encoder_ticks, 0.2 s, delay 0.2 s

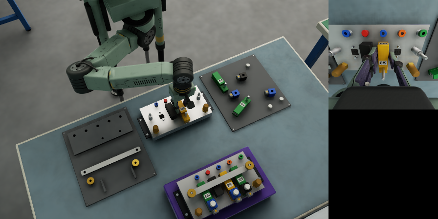R joints 61 105 -68 123 -66 100 66, 592 22 67, 0 0 -100, 1 100 0, 30. Torso joints 572. Base. Camera 1079 -246 1149, -41 17 -90, 41 91 -2
2746,3240,1272,3442,1301,3183,2803,30,572,0,0,2048

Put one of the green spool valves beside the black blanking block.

2745,3250,1286,3431,1315,3192,2800,30,572,0,0,2048
